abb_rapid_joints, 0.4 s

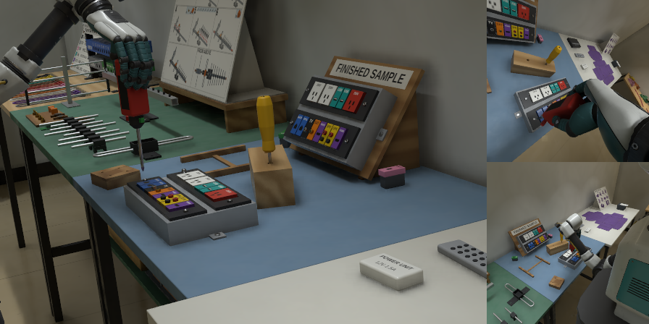R joints 21 1 110 -34 -109 38, 437 -329 241, -8 -5 -100, 54 -84 0, 34, tips 28 23 124, 20 74 126, 3 70 125, -13 64 121, -27 68 110. Torso joints 443. Base. Camera 50 -1807 455, 36 90 -25, 91 -40 -10
MoveAbsJ [20.7,1.2,109.9,-34.0,-108.6,37.7], vmax, fine, tool0;
g_MoveTo 34.1;
Set_thumb [28.2,22.8,123.7];
Set_index [20.4,73.5,125.9];
Set_middle [3.1,70.3,125.2];
Set_ring [-12.6,64.0,121.2];
Set_little [-27.3,67.8,109.5];
Set_torso [443.0];
Set_base [0.0,0.0,0.0];

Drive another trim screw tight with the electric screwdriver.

MoveAbsJ [19.2,1.2,108.6,-33.4,-106.2,39.5], vmax, fine, tool0;
g_MoveTo 19.5;
Set_thumb [26.7,46.2,116.8];
Set_index [20.4,56.7,122.0];
Set_middle [3.3,63.9,123.3];
Set_ring [-12.7,64.9,121.3];
Set_little [-27.3,67.6,109.5];
